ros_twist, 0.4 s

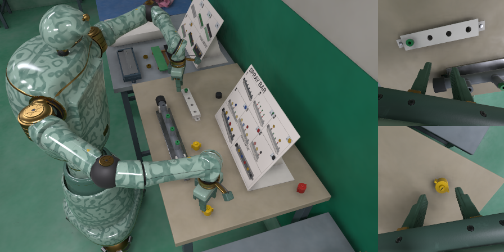R 630 -308 75, 0 0 -100, -46 -89 0, 52. L 446 242 123, 0 0 -100, -1 -100 0, 36. Base. Camera 668 -858 1023, -12 68 -72, 99 14 -3

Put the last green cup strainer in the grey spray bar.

right_twist: {linear: {x: 0.000, y: 0.000, z: 0.000}, angular: {x: 0.00, y: 0.00, z: 0.00}}
right_gripper: {position: 0.052}
left_twist: {linear: {x: 0.031, y: 0.172, z: -0.091}, angular: {x: 0.00, y: 0.00, z: 0.00}}
left_gripper: {position: 0.036}
cmd_vel: {linear: {x: 0.000, y: 0.000}, angular: {z: 0.000}}
